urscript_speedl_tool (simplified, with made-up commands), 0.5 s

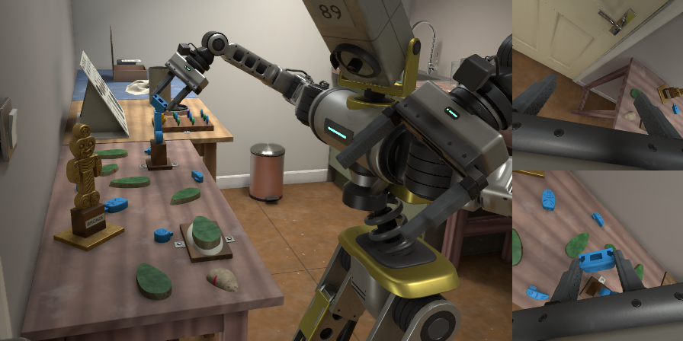R -241 286 1347, -65 72 -27, -76 -55 36, 45. L 139 198 506, -73 68 -9, -43 -34 84, 110. Base. Camera 514, 1 33 94, 100 -4 0

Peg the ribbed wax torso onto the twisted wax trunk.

right: speedl(in_tool([-0.102, 0.064, -0.017, -0.09, 0.02, 0.73]), a=5)
right: rq_move(174)
left: speedl(in_tool([0.000, 0.000, 0.000, 0.00, 0.00, 0.00]), a=5)
left: rq_move(0)
set_base([0.000, 0.000, 0.000])
